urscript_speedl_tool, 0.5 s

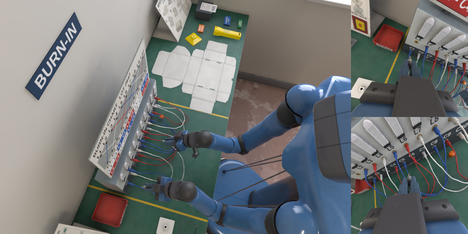R -16 1134 397, -74 65 17, 42 25 87, 11. L -97 1092 168, -73 67 17, 10 -13 99, 11. Base. Camera 2066, 2 90 43, 100 -2 0

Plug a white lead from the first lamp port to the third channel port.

speedl(in_tool([-0.047, -0.153, 0.142, 0.38, -0.19, -0.01]), a=5) # right
rq_move(255) # right
speedl(in_tool([0.030, 0.013, 0.095, -0.31, -0.14, 0.11]), a=5) # left
rq_move(255) # left
set_base([0.000, 0.000, 0.000])
